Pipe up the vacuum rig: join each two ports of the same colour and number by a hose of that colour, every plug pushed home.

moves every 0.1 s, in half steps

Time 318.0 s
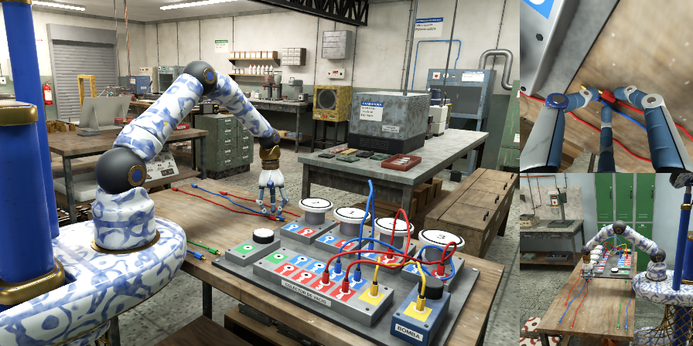C516 R515616553509599494418511555028t500478647i519511647m481511647e458507514

R501504504497502493500
R501508504492504489500
R501510504488504486500
R501512504488504484500
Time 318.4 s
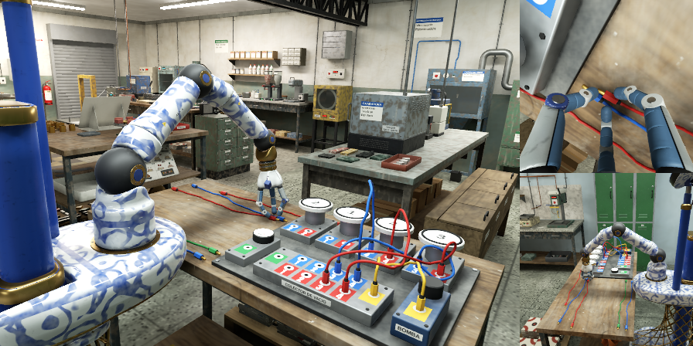C516 R515618554517598487420522556028t500478647i519511647m481511647e454509518

R499514504492504487500
R500510502495502491500
R500508500
R497504495
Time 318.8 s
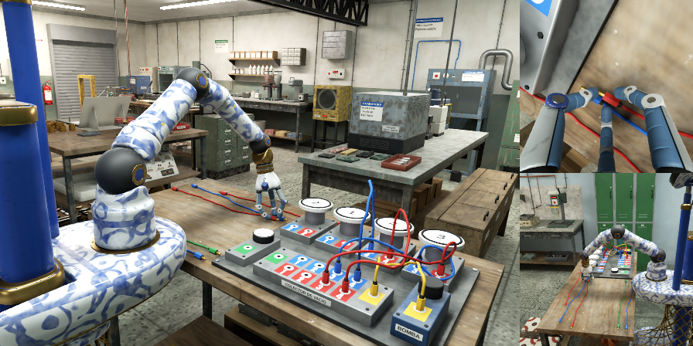C516 R515620554522596484422527557028t500478647i519511647m481511647e451511522

R495502493
R492500489
R490502486e488492500
R488502484
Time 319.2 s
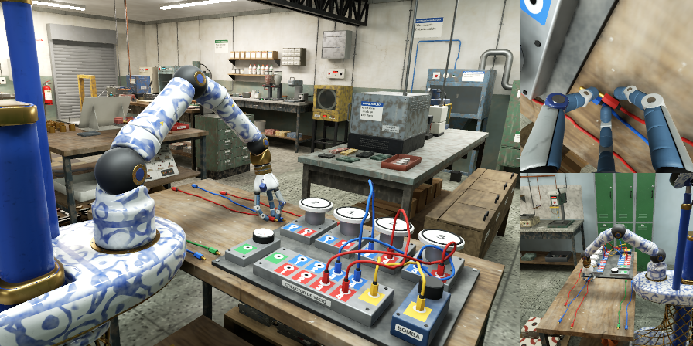C516 R514620551523596484422527557028t500478647i519511647m481511647e450510521

R489500482
R489500482
R488502484
R490502488
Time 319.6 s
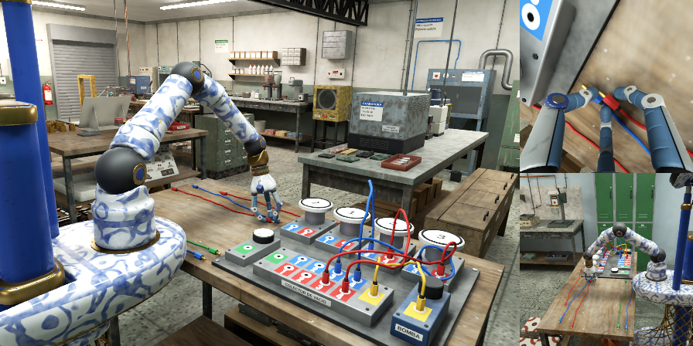C516 R511620548522596484422527557028t500478647i519511647m480510647e448507520

R493500491
R499496496500500502500m501502500
R500492500501502504500
R502490502505502509500
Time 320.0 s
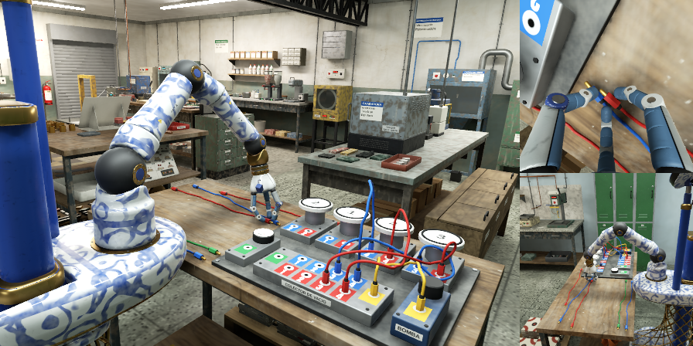C516 R511619548520597485422525557028t500478647i519511647m481512647e448506519

R500486502508504511500
R500484502512504514500m499500500
R497486504512504514500m499499500
R496492501508502511500
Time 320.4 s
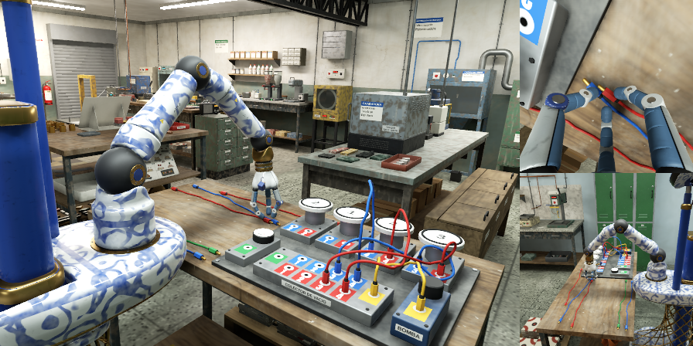C516 R510617548511599492422514561028t500478647i519511647m481511647e453504514

R496494499
R496496499502500502500
hold
hold
R504500503
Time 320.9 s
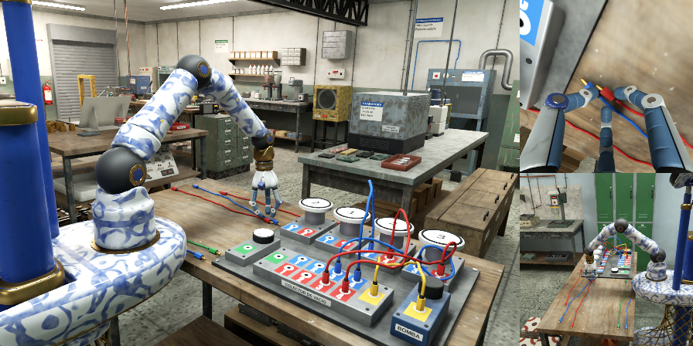C516 R509616548509599493422511561028t500478647i519511647m480511647e454503513

R507502507
R511502510498500498500
R512504512
R512504514497502495500
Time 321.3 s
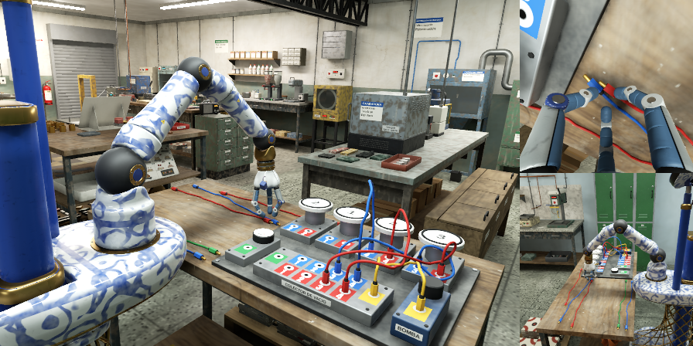C516 R511617550510599492422513561028t500478647i519511647m480511647e455505515

R512504514493502493500
R512504516492502489500
R512504514492502489500
R510504514490502486500
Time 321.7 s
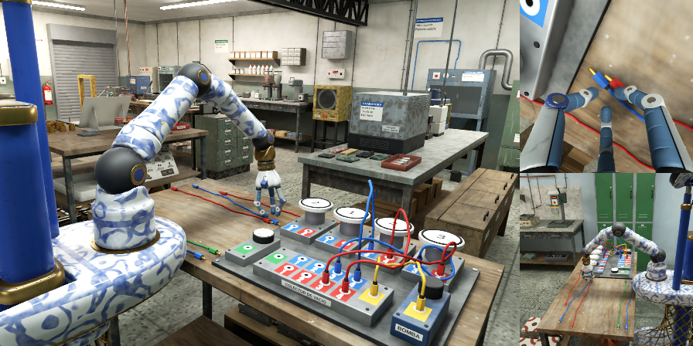C516 R514618553516598487424521562028t500478647i519511647m480511647e453509519

R510506512488504486500
R508508513488504486500
R509510510492502489500
R505508505495500493500
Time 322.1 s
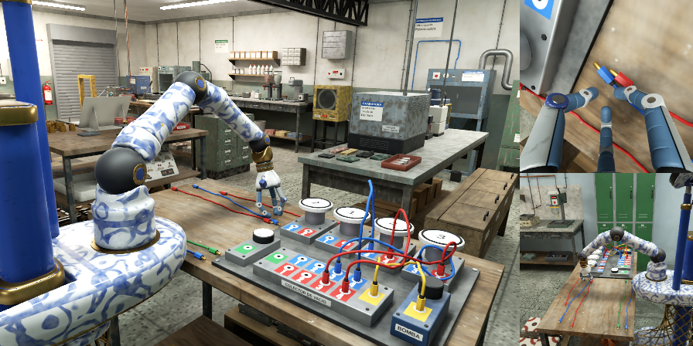C516 R516619555525595479428532561028t500478647i519511647m480511647e449514525

R504506503
R503504505
R505502509
R508502511
